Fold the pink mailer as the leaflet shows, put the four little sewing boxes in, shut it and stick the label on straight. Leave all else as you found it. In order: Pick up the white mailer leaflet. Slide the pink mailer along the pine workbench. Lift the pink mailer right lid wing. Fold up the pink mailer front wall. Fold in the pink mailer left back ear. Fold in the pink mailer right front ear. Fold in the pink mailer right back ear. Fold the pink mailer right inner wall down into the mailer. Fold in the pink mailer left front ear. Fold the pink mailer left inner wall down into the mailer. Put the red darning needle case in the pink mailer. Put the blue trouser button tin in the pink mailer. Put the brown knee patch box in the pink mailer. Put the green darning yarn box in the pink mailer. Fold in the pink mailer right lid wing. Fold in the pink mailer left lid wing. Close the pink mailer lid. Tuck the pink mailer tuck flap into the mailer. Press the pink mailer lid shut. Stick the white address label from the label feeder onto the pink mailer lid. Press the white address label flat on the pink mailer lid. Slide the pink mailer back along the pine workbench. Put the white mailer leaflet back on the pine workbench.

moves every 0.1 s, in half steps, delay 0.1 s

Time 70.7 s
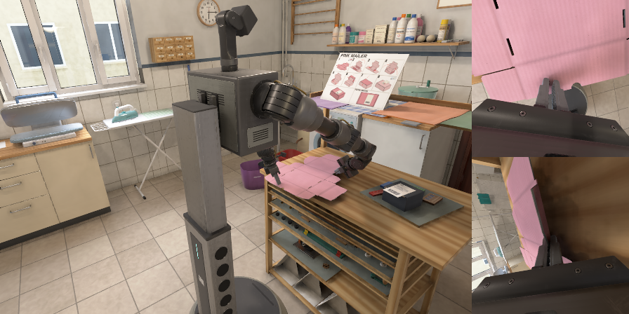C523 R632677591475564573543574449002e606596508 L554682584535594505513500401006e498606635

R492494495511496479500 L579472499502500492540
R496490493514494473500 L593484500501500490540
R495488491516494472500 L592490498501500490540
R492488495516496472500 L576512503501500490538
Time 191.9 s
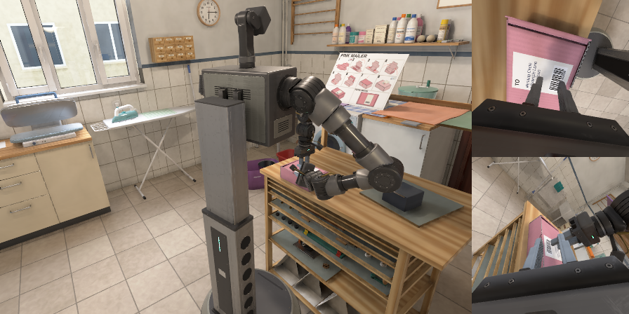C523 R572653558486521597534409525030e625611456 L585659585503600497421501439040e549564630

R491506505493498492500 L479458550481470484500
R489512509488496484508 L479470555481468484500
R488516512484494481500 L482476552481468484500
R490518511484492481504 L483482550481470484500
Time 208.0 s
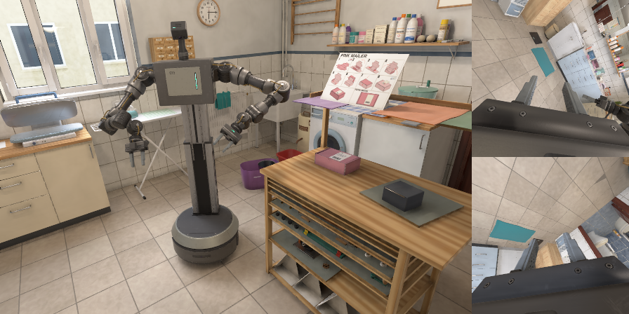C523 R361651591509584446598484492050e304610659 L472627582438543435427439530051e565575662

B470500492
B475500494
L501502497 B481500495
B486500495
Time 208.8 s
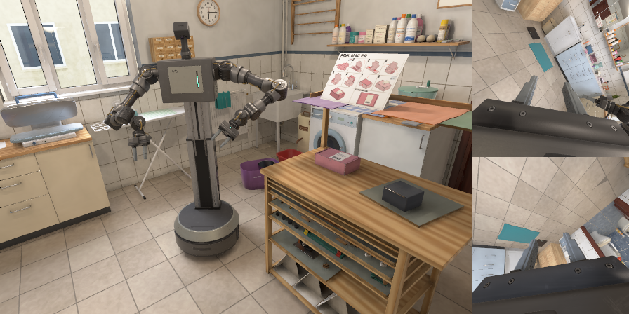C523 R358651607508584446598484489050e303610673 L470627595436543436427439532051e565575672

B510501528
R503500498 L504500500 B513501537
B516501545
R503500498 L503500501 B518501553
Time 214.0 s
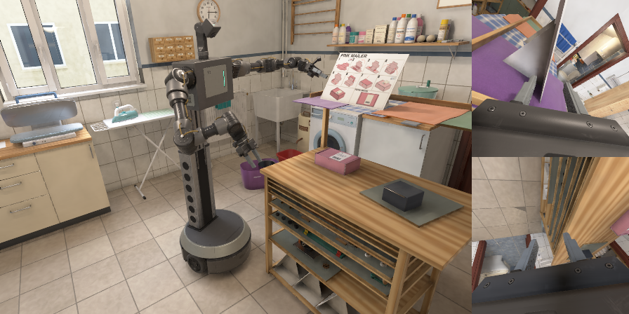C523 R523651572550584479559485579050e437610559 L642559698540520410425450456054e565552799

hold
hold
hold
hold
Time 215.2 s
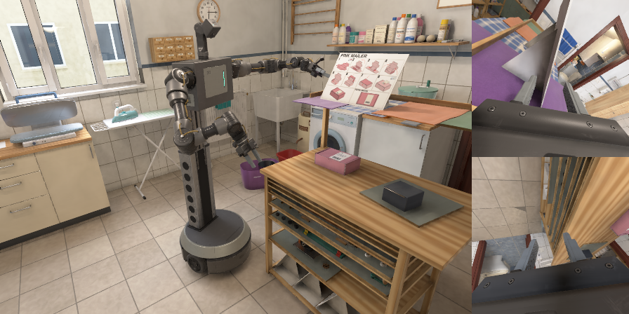C523 R523651572550584479559484579050e437609559 L644559697540520411426450455054e565552798

L528512449500502500492
L535516430
L537516434500500500497
L529512443
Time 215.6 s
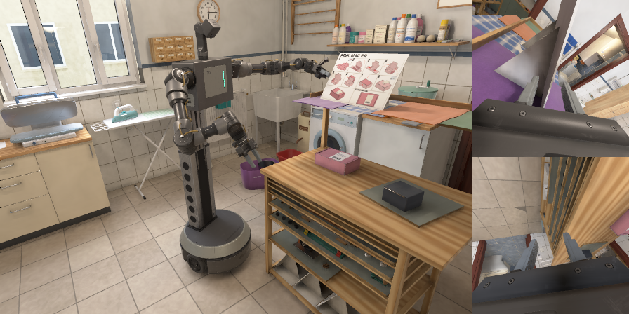C523 R523651572550584479559484579050e437609559 L650562685539520410425450456043e573556788

L519508458499498498497
L513504467
L512506469500500500500
L509504480
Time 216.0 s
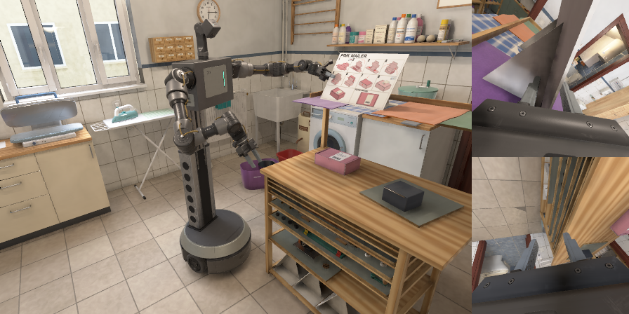C523 R523651573550584479559484579050e437609559 L653563678540519410425450456040e577558780

L504504491
hold
L498498501500500500460
hold
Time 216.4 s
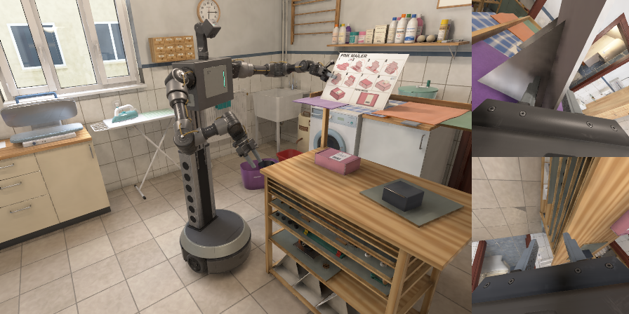C523 R523651572550584479559484579050e437609559 L654564676539519410425450456039e577558779

hold
hold
hold
hold
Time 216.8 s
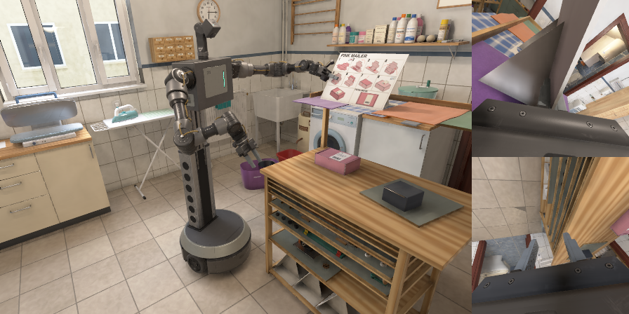C523 R523651572550584479559484579050e437609559 L654564676540519410425450456003e577558779

L500496500
L500488500
L500476500499500498500
L498462501
L497450502492500495500
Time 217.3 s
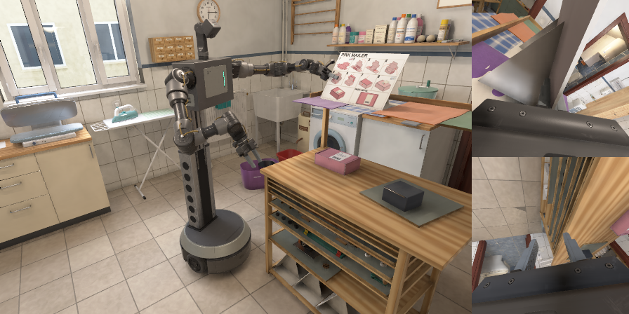C523 R523651572550584479559485579050e437609559 L654560676540521411425450456003e578556779

L497446502491500493500
L497458502491500493500
hold
L500494500
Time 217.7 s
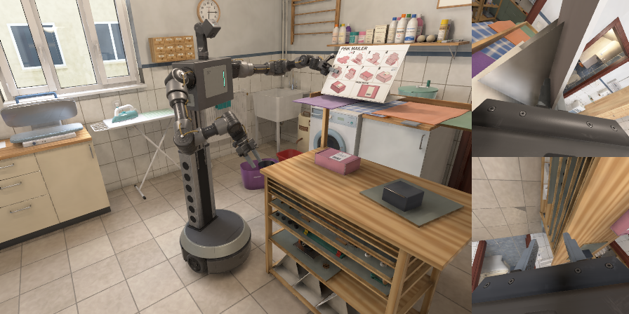C523 R523651572550584479559484579050e437609559 L653553677540516410424451457003e578554779

hold
hold
L497496499496500498500
hold
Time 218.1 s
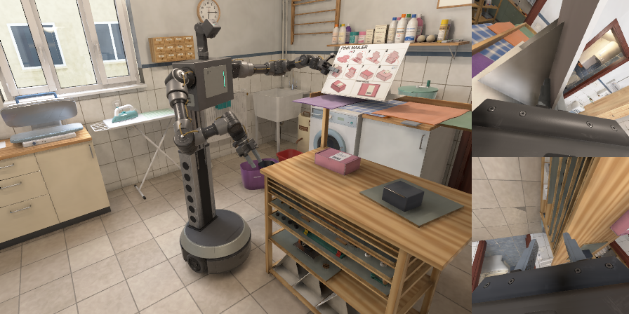C523 R523651572550584479559484579050e437609559 L654553677540516410424451457003e578555779

L485494490
L464488470e500492504
L443484452e501492502
L432480445e504498495
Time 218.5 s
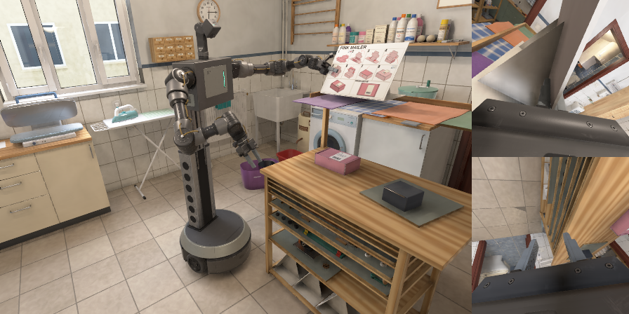C523 R523651573550584479559485579050e437609559 L650552673541516410425451457003e577553780

L426482442496504498500
L425486440
L420490436
L417492435497504499500
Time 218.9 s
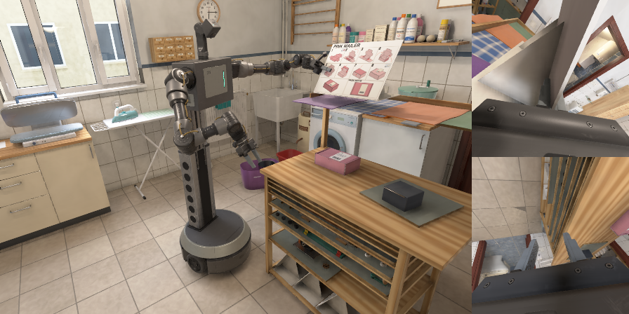C523 R523651572550584479559484579050e437609559 L635549661540516410424451457003e579554777

L411492432497506499500
L406492428
L406494428e517494455
L407494430496504498500e518494445
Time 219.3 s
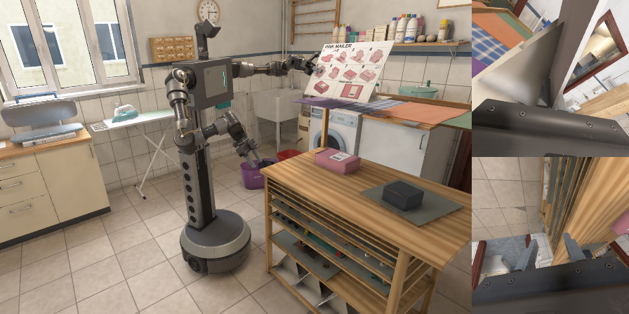C523 R523651572550584479559485579050e437609559 L617548648539516409424450458003e582555769

Re500500500 L407494430e520496437
L407496430e519502426
Re493502511 L407490430496506498500e518494417
L405500431e517494411
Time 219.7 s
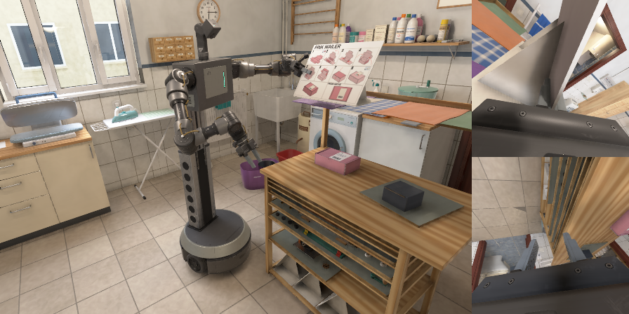C523 R523651572550584479559485579050e438609558 L596548632538516409423450459003e586553755

Re493504511 L408496432e512490404
L406516433e509502399
Re492506514 L417528440e502522410
L433566454e493564437
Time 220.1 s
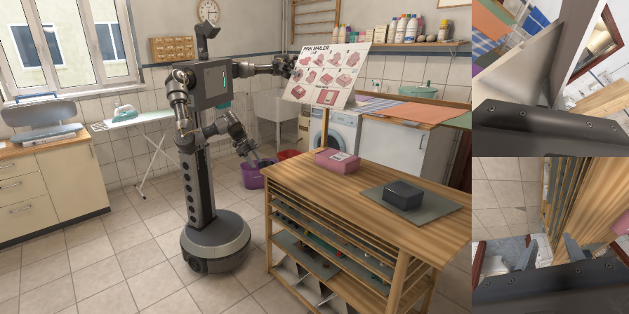C523 R523651572550584479559484579050e438609557 L578551618537516409423451460003e588553736

Re489506516 L453584472497504499500e485602467
L475610489e472632500
L492608502e460636519
L498618508500500500500e451638523
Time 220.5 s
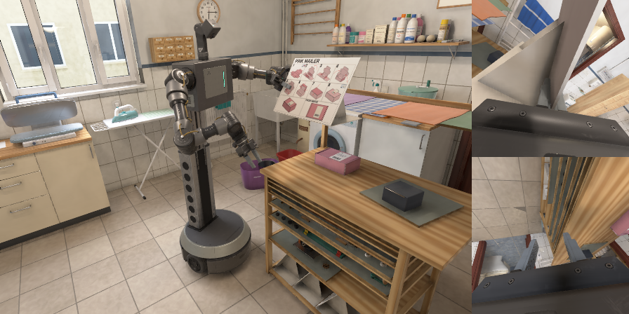C523 R523651572550584480559484579050e437609559 L572568613536515408422451462003e583576734

L500614507e447622525
L498614504e445608521
L496614505
L496612505
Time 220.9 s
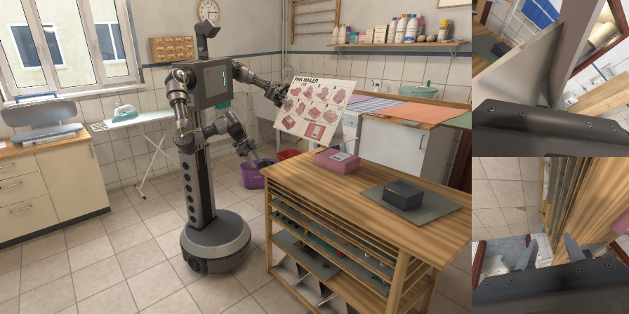C523 R523651572550584479559484579050e437609559 L571594615536515408422451462003e573598739

L497612507
L499608505e457552510
L500606507e461542509
L504602511e467536511
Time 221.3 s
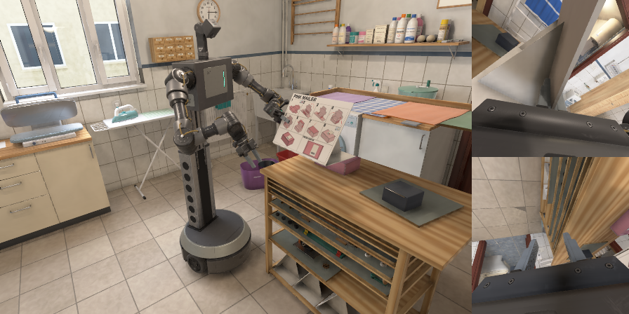C523 R523651573550584479559485579050e437609559 L571614616536515408422451462003e564610742

L510596517e472530515
L517588525e475522517
L522576529e481516518
L525572534e484512519
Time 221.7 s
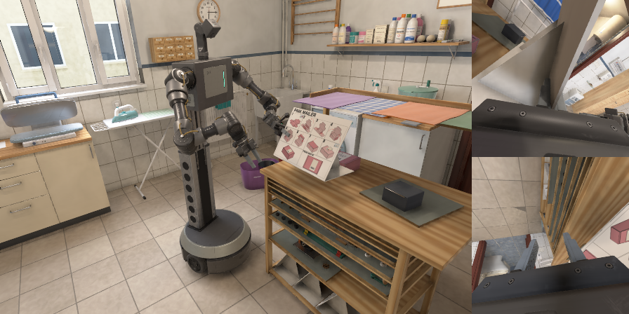C523 R523651572550584479559484579050e437609559 L574634619536515408422451462003e559614746

L528564535e488510519
L532564537
L525548530
L515524517
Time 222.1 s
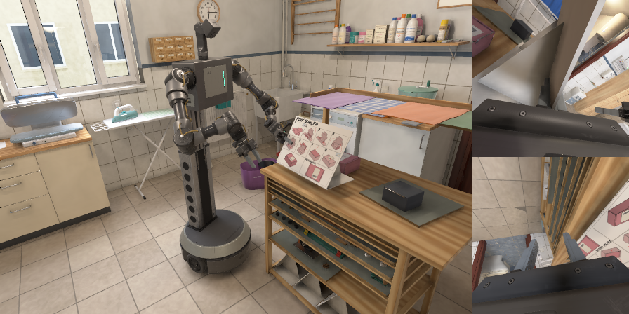C523 R523651572550584479559484579050e437609559 L580649627535516408422451462003e557616750

hold
hold
hold
L497496499497498499500
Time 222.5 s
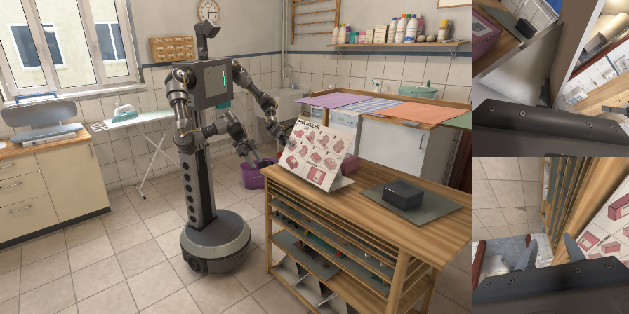C523 R523651572550584479559484579050e437609559 L581649627536516408422451461003e557616750

L500498500
L499508498497498499500
L501516495497496499500
L499522491498494501500
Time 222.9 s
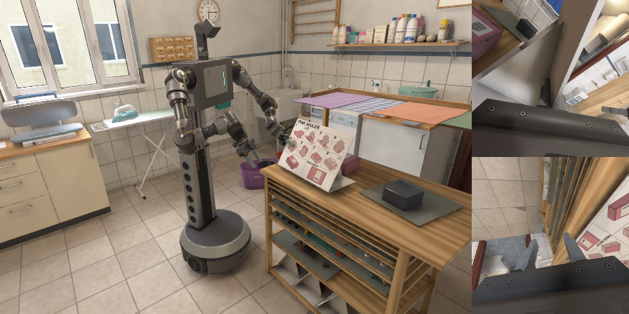C523 R523651572550584479559484579050e437609559 L581651627538516409423450460003e556617749

L500520493
L497518495500498500500
L500512500
L500508500500500500500
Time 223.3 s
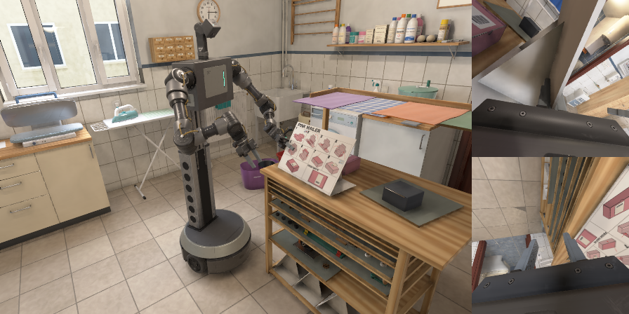C523 R523651572550584479559484579050e437609559 L581655625539518410425450457003e554619746

L500506500
L498504501
hold
L498502501498500501500
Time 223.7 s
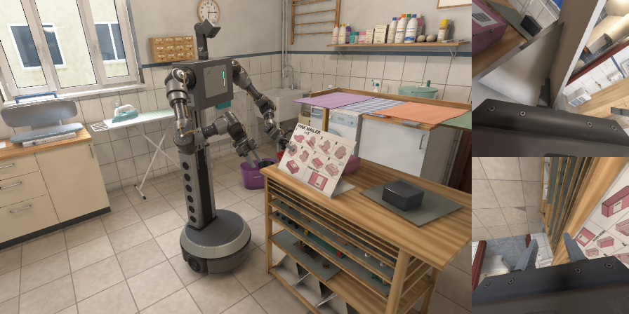C523 R523651572550584479559484579050e437609559 L581656625539518410425450457003e554620746

hold
hold
L500502500501500502540
L500502500501500502540
L500504500501500502540
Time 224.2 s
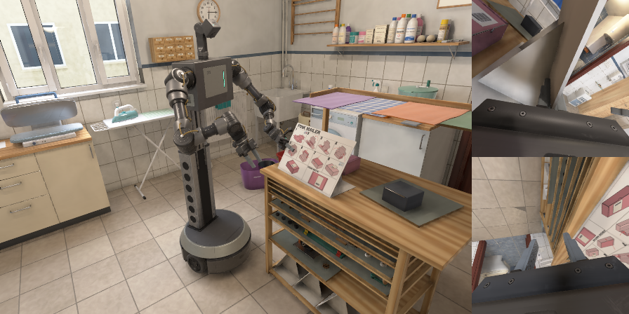C523 R523651573550584479559484579050e437609559 L581656626540519410425450457007e554620746

L500502500501500502538
hold
L500498500
hold
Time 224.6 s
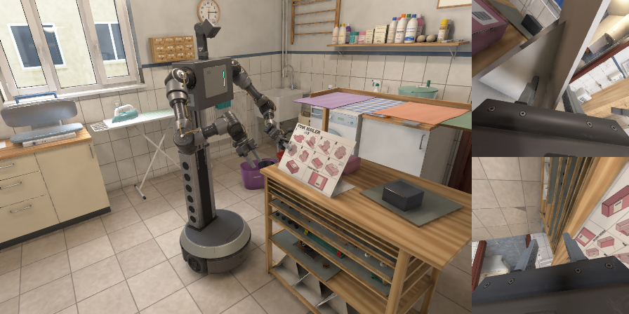C523 R523651572550584479559484579050e437609559 L581657625539519410425450456045e554620746

hold
L493496516
L481490542e501492541
L470486567e500486563
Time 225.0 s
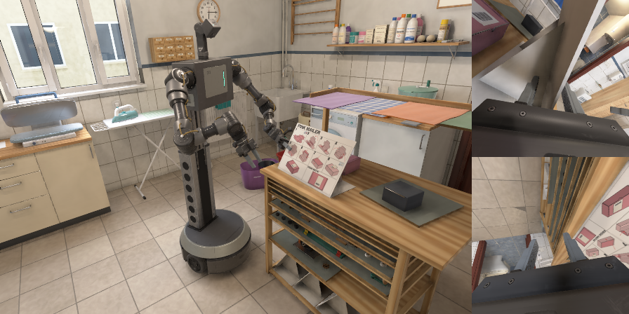C523 R523651572550584480559484579050e437609559 L579655630539520410425450456045e554619750

L466482576
L467474578500500500506
L465464577
L465454577498500501515
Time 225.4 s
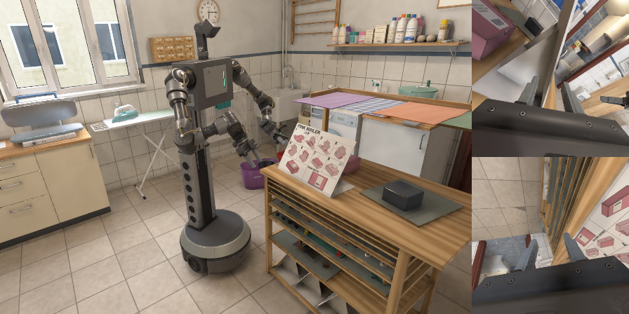C523 R523651573550584479559484579050e437609559 L573650645539520410426450456050e553615765

L464448580
L472454563
L485474533499500498500
hold
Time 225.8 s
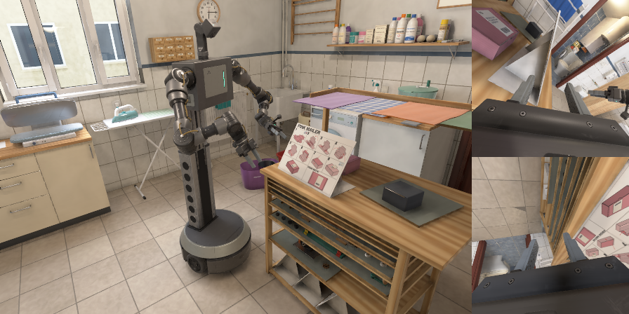C523 R522651573550584479559484579050e437609559 L567642657539520410426449456060e552609778

hold
hold
hold
hold
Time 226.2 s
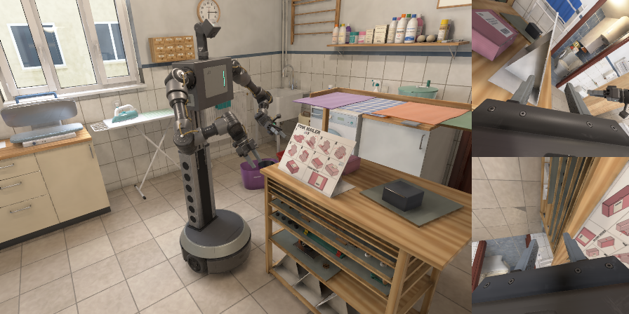C523 R523651572550584479559484579050e437609559 L567642657540519410425450456060e551610778

L499500503
L499498505
hold
hold
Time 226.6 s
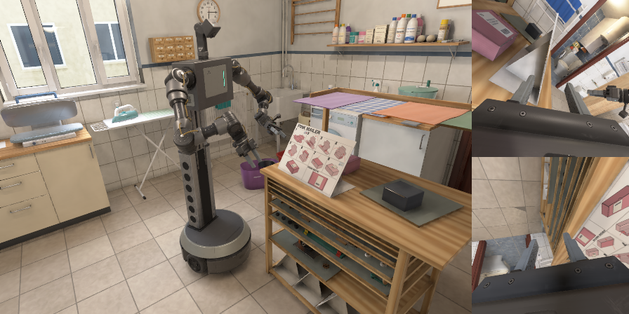C523 R523651572550584479559484579050e437609559 L567642657540519410425450456060e551609778

hold
hold
hold
hold
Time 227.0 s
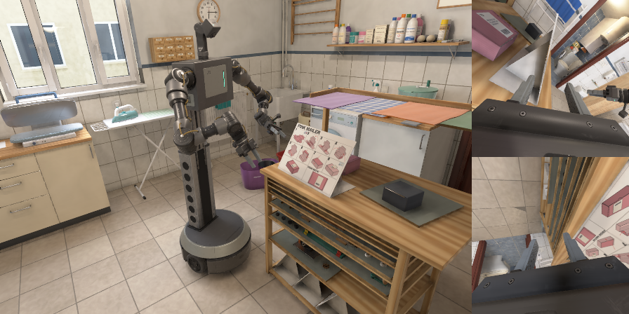C523 R523651573550584479559484579050e437609559 L567642658540519410425450456060e551609778

hold
hold
hold
hold
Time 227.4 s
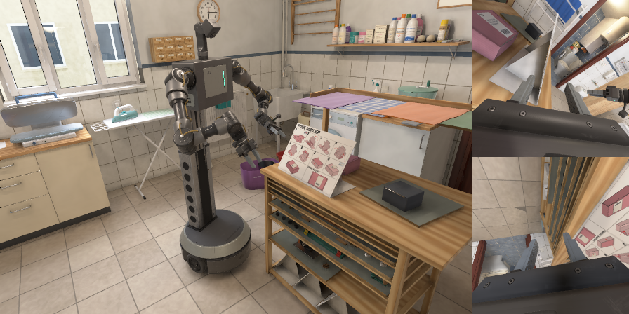C523 R523651572550584479559484579050e437609559 L567642657540519410425450456060e551609778

done
